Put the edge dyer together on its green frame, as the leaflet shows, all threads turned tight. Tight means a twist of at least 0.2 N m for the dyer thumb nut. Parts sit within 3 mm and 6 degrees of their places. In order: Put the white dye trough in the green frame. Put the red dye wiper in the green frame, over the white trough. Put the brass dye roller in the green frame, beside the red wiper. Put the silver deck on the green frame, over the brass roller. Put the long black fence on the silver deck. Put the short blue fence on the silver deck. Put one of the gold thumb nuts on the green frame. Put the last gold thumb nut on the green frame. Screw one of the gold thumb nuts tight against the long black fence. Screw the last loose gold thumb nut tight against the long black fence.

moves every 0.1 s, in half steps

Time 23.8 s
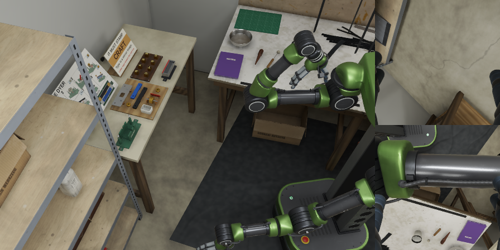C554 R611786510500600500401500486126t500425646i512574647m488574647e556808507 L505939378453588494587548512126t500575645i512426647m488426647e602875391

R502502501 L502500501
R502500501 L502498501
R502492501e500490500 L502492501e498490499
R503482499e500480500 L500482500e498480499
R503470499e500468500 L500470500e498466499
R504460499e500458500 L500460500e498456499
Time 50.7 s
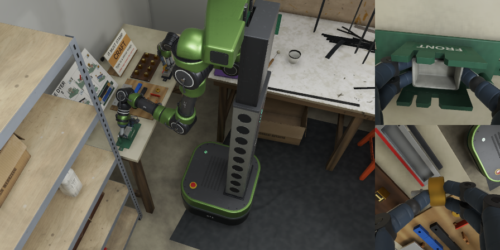C554 R446869626500600500566500425015t500484645i512516646m488515646e540829584 L396890524500600502467502406052t500535645i512465647m488465646e476829493

Lt500501500i500501500m500501500
Lt500501500i500498500m500499500
Lt500502500i500497500m500497500
Lt500503500i500496500m500496500
hold
Lt500503500i500498500m500498500
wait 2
L503498499
L503488499
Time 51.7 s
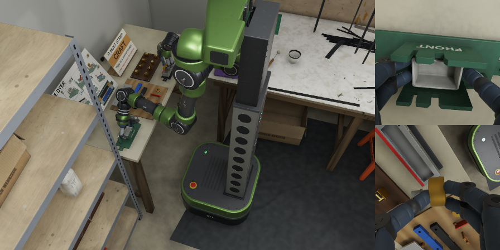C554 R446869626500600500566501425015t500484645i512516646m488515646e540829584 L396890524500600501467502406062t500540645i512460647m488461646e476829493

L503474499
L501454498
L501430498
L503420499t500500501
L502426501
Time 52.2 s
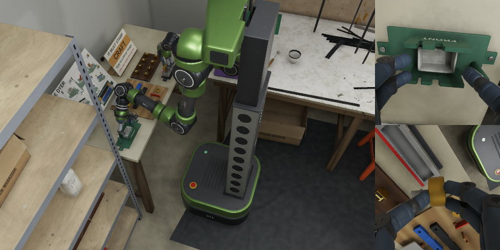C554 R446869626500600500566500425015t500484645i512516646m488515646e540829584 L396879524500600502467502406062t500540645i512460647m488461646e476829493

L503448499
L503470499
hold
hold
hold
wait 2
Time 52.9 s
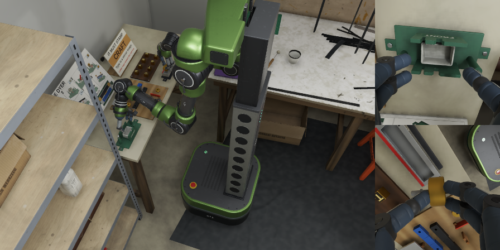C554 R446869626500600500566501425015t500484645i512516646m488515646e540829584 L396874524500600501467502406062t500540646i512460647m488461646e475829493

Ri500486494m500487495 L504488506502496505500t500496500i500504500m500504500
L510480514506492513500t500488500i500512500m500512500
L522482533517476525500t500488500i500512500
L534494553529460538500t500488500i500512500m500512500
L542504566545440539500t500487500i500512500m500512500
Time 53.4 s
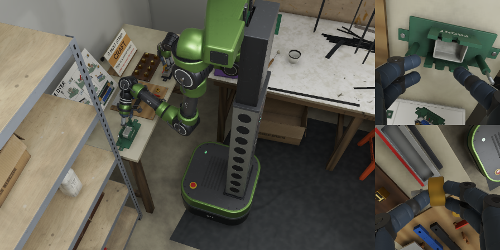C554 R446869626500600500566500425015t500484645i512515646m488515646e540829584 L399871530485598510480507402037t500527646i512473647m488473646e480829492

L546510574557426535500t500487500i500512500m500512500
L545510576570408523500t500489500i500512500m500512500
L544512573576394508500i500506500m500505500
L539510565570396495500i500506500m500505500
L532508552559406483500t500497499i500502499m500502500
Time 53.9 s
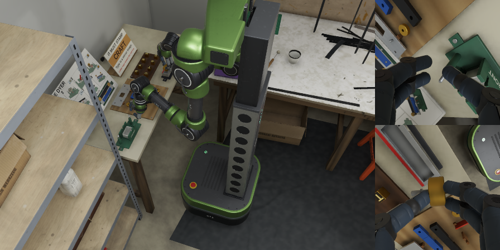C554 R446869626500600500566500425015t500484645i512515646m488515646e540829584 L407873545459585534537549421012t500514646i512486647m488485647e489830485

L525506543549416477500t500493497i500505498m500505498
L522506540544422473500t500499500i500501500m500502500
L522506540536426470500
L522504540529428466500t500503501
L521504542525430460500
